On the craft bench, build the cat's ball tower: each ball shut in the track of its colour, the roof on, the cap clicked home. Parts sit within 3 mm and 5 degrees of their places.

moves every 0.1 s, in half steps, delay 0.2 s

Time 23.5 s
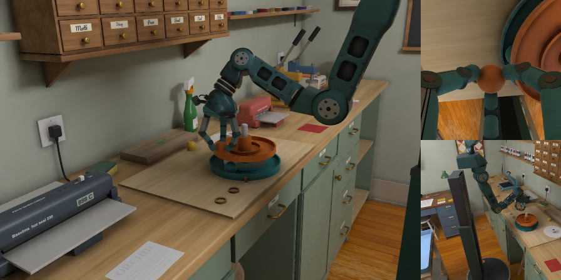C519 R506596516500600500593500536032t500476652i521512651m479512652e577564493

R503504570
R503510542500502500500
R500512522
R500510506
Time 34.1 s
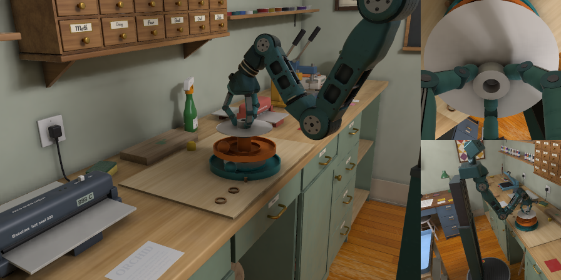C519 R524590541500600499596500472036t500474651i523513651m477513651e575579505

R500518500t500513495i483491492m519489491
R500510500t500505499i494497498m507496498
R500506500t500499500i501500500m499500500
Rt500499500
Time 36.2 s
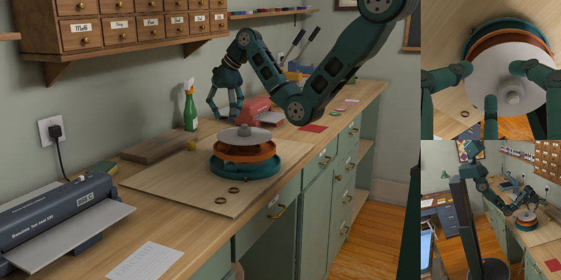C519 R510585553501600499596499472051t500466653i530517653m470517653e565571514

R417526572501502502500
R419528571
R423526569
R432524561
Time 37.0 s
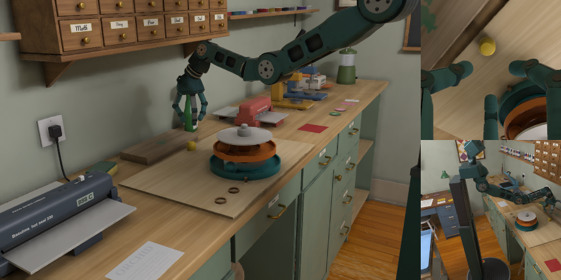C519 R480595580501600499596499470051t500466653i530517653m471517653e546544530

hold
hold
R498504501
R498514501e500514500
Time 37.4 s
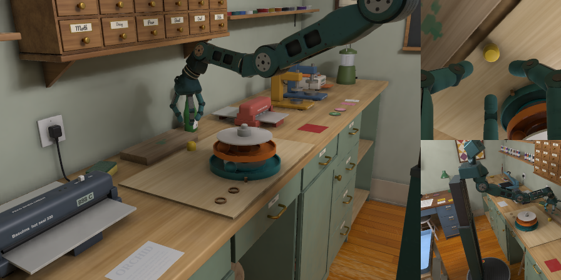C519 R479595582500600500596500470051t500466653i530517653m471517653e544540532

R500528500e500532500
R502544499e502544499
R500552500e500542500
R500550500e500542500
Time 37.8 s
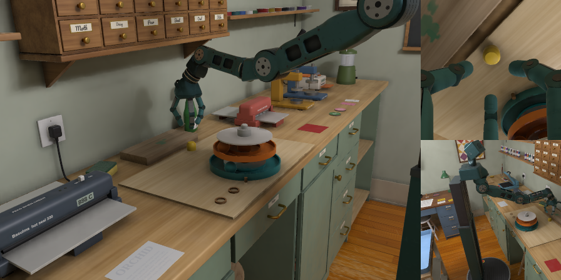C519 R479600582500600500596500470051t500466653i530517653m471517653e544543532

R498542501e500542500
R500528500e500542500
R500512500e500526500
Re500508500
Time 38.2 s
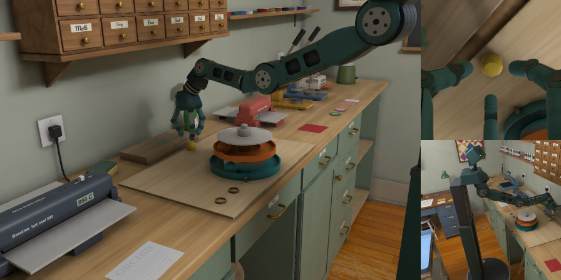C519 R478610582500600500596500470051t500466653i530517653m471517653e544552532

hold
hold
hold
R502510499
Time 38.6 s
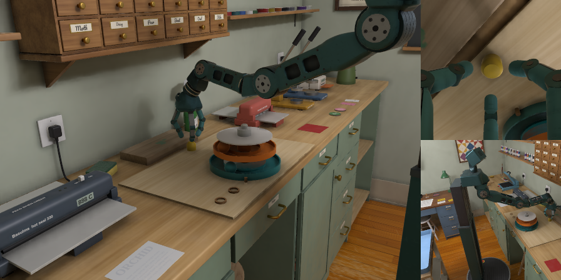C519 R478610582500600500596500470051t500466653i530517653m471517653e544555532

R503520501
R503532501
R501538502t500503500i497498500m503499500
R500534500t500509500i492496500m507496500
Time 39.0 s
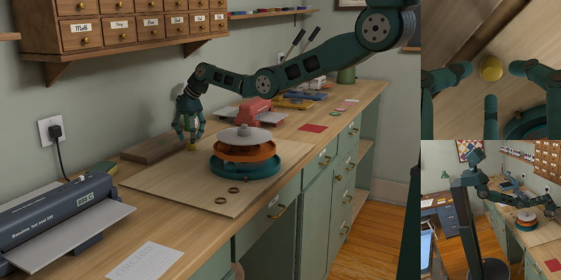C519 R479613582500600500596500470051t500466653i530517653m471517653e544555532

R500522500t500512500i489494500m511494500
R500510500t500512500i489494500m511494500
Rt500504499i495497498m505497498
Rt500514493i482490490m518490490
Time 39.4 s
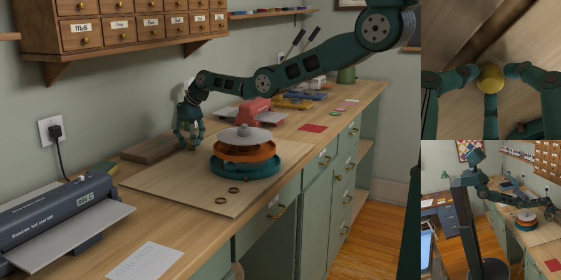C519 R479619582500600500596500470033t500476653i522512653m478513653e544555533

Rt500526485i468482477m532482477
Rt500532479i461478468m538478469
R500492500t500531480e499490498
R500476500i462478469e499474498
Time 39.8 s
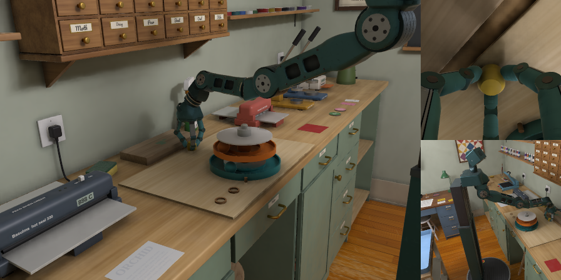C519 R479619582500600500596500470027t500479651i519511652m481511651e544555532

R500460500t500530481e499462498
R500448500e499460498
R500450500e501462497
R500456500e499464498
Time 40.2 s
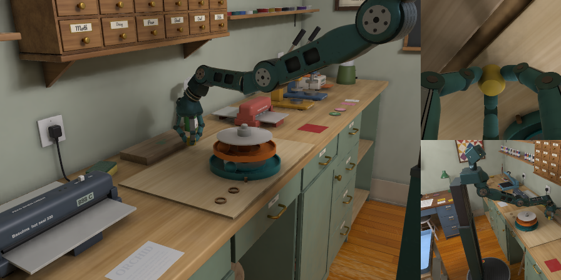C519 R479613582500600500596500470027t500480651i519511651m481511651e544550532

R500464500e499464498
R500464500e499464498
R500464500e499462498
R502464499e499462498
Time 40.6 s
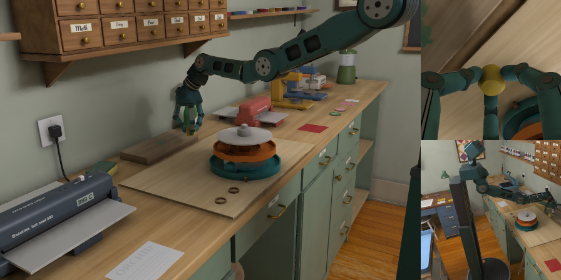C519 R479604582500600500596500470027t500480651i519511651m481511651e544543532

R500460500e499460498
R500464500e500460500
R500478500e498460501
Re500476500
